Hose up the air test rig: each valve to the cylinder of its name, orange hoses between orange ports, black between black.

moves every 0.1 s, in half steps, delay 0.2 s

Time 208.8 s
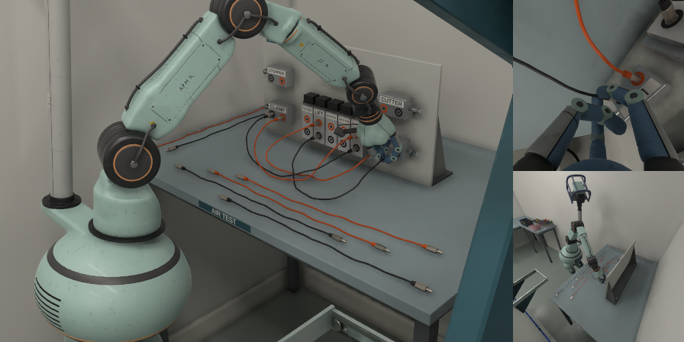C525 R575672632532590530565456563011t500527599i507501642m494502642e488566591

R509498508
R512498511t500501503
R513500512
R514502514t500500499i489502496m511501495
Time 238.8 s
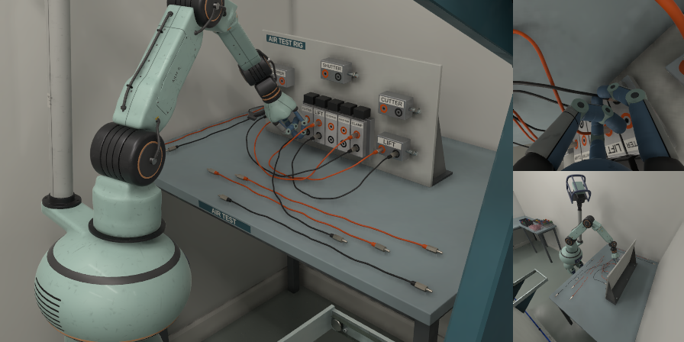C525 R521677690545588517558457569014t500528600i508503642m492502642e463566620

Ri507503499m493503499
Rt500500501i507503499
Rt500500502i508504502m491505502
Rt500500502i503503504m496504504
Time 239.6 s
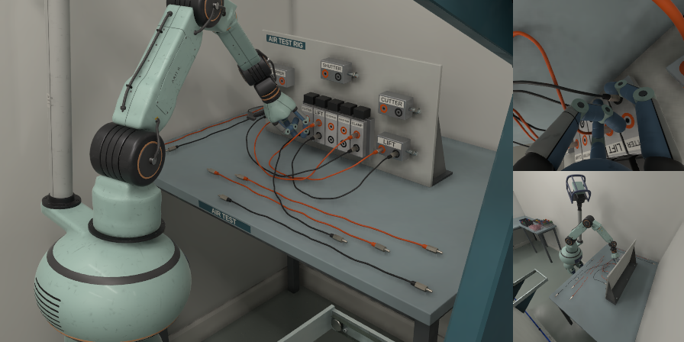C525 R521677689545588517558457569026t500528602i516508645m484508645e463566620

hold
hold
R497484497t500500501
R494468494
R488454486t500500502
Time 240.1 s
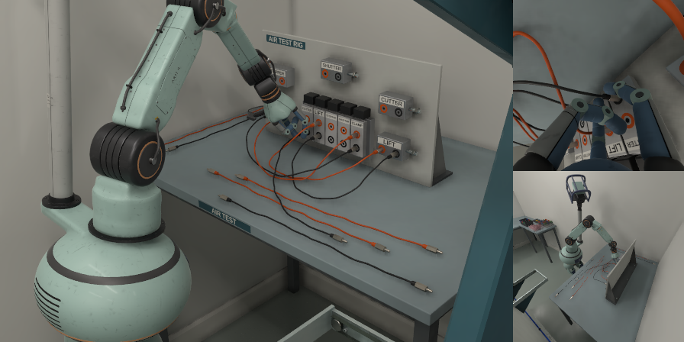C525 R521676689545588517558457569026t500528600i515509647m485509647e462565619

R485444478t500500502
R481438462499504501500
R477438443499512504500
R480444425499522507500
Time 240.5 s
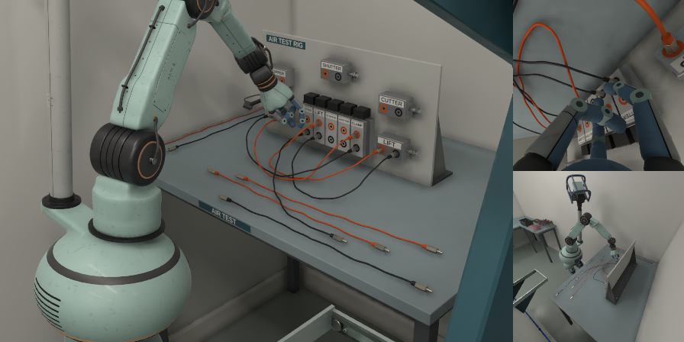C525 R518664684545588516559457569026t500528602i515509647m485509647e458558611

R485456414497530509500
R492468412497534511500
R498478412497536511500
R502486416499536510500
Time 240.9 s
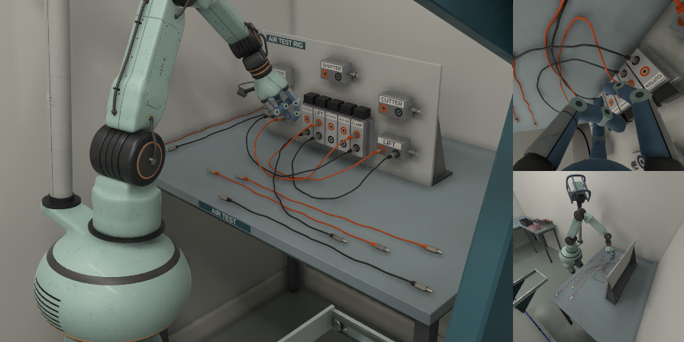C525 R514654666542591507574462556026t500528603i515509647m485509647e453549598

R504490421500536511500
R507492423500538511500
R510496426500536511500
R511498428500536511500
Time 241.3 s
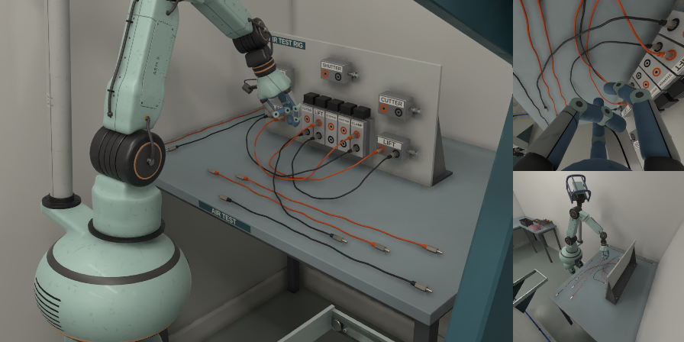C525 R515651648535594497589468533026t500528602i515509647m485509647e451546591

R513500429502536510500
R513502429503536508500
R513502429504536510500
R514504430504536510500
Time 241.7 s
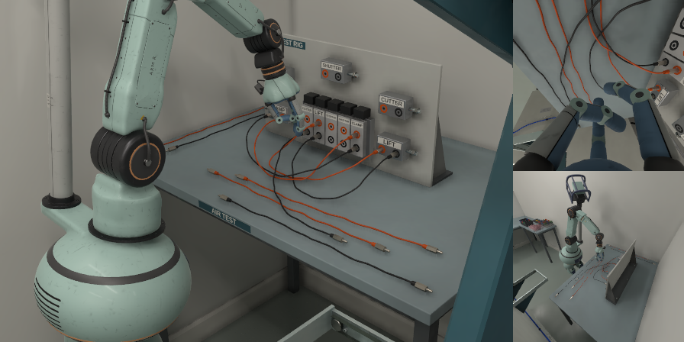C525 R517652632526596490597475507026t500528603i515509647m485509647e450544586

R517508430503534508500
R518508429506534508500
R517508427507536507500
R518510423507536507500
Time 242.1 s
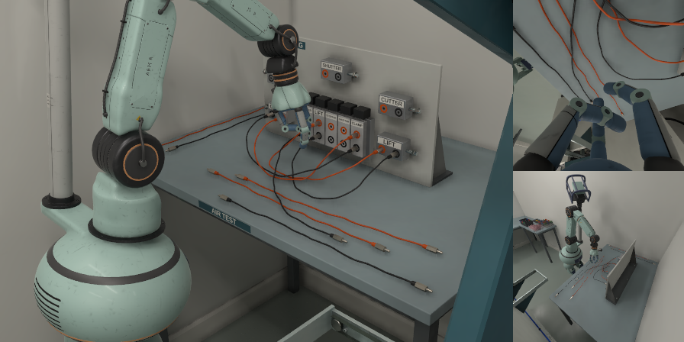C525 R520653616516598489596482480026t500528602i515509647m485509647e451543582

R520514425506534506500
R522516422506534506500
R524520417509536505500
R525526413509536505500
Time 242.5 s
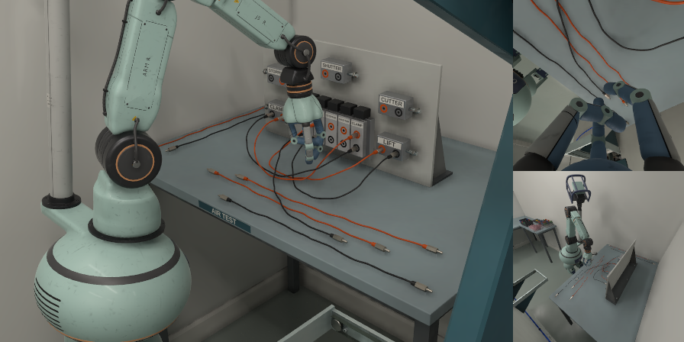C525 R525656599508599492588489453026t500528602i515509647m485509647e453544580

R525530413507532504500
R524534420504526501500
R521538429503520500500
R516540446
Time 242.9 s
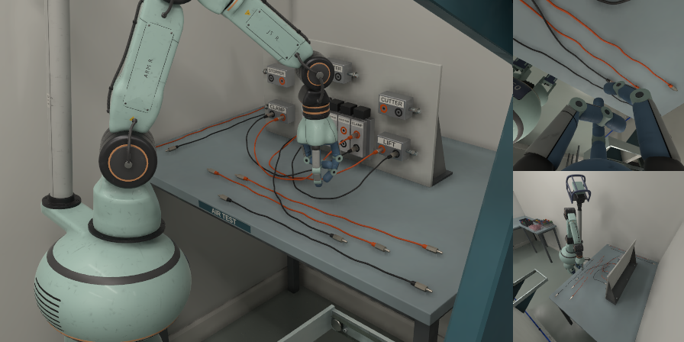C525 R530662581503600497574496433026t500528602i515509647m485509647e461546577

R512540462500502500500
R507536479
R503530489
R501516496
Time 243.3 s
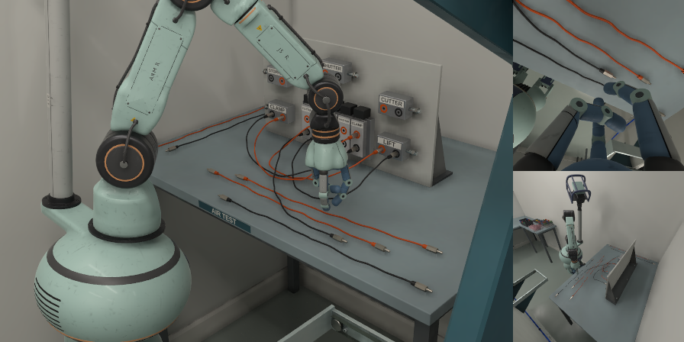C525 R533671572503600498571497430026t500528602i515509647m485509647e468549575

hold
hold
R499500501
R499502501
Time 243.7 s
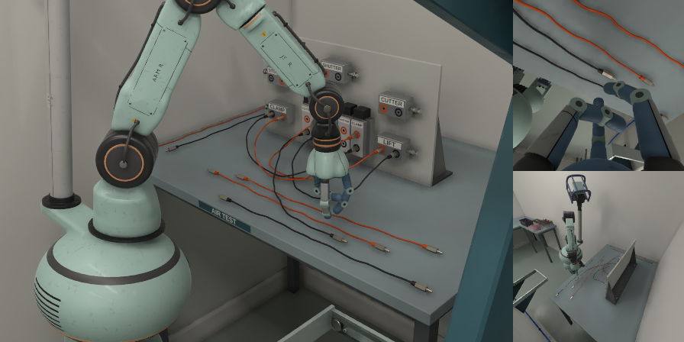C525 R533673571503600498571496430026t500528603i515509647m485509647e470549575

R503514506
R504530510
R506542511
R504546510500498500500
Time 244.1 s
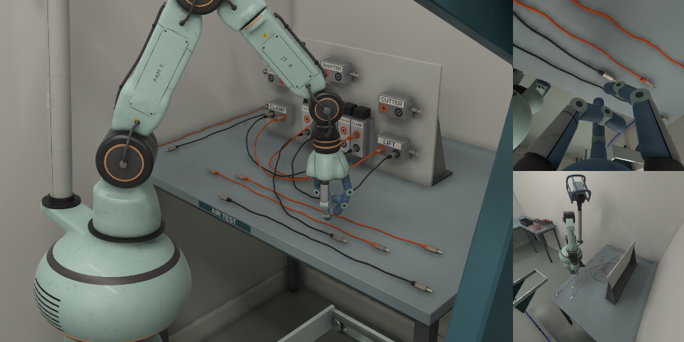C525 R533677572503600497571496430026t500528602i515509647m485509647e472551575

R502544507
R502538504
R501530501
R500522500
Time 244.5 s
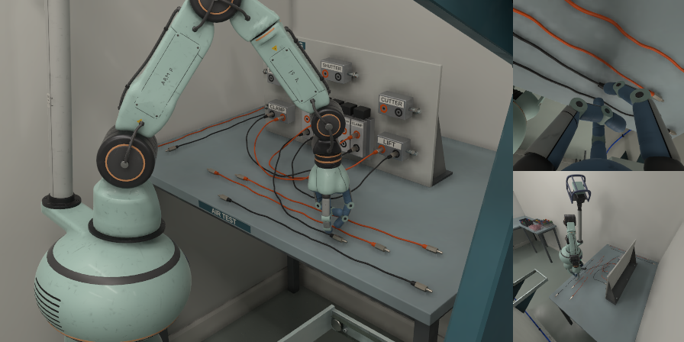C525 R534686574503600497572496430026t500528603i515509647m485509647e479555576

R500514500
R500510500
hold
hold
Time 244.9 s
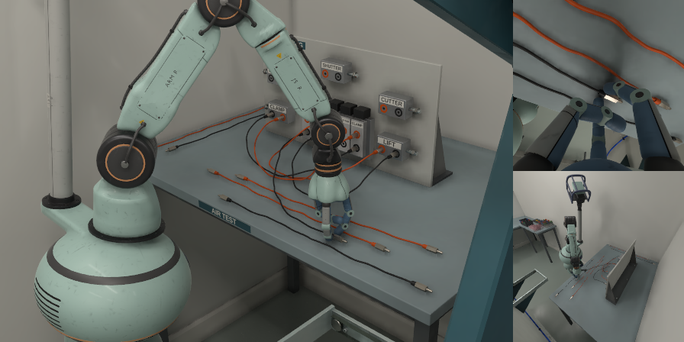C525 R534690574503600497572496430026t500528602i515509646m485509646e481557576

Ri494497500m506497500
Ri488493494m512493494
hold
hold
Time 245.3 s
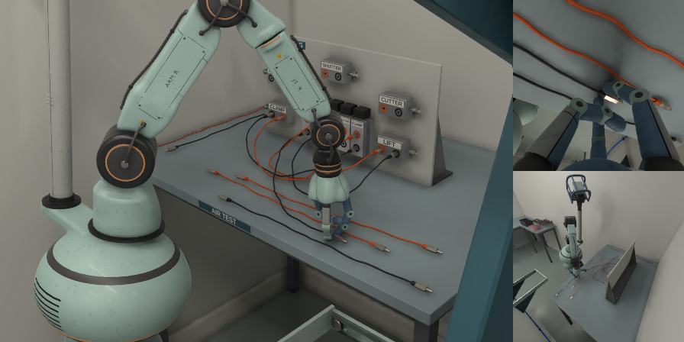C525 R534690574503600497572496430020t500528602i511506646m489506646e481557576

Ri494500497m506499497
Rm506501498
Rt500500498
Rt500499497
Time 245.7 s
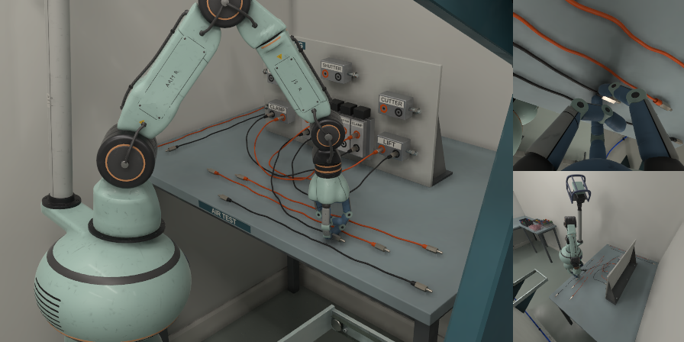C525 R534690574503600497572496430017t500528603i510504644m490503644e481557576

hold
hold
hold
R501502499507500507500
R503502497513500515500
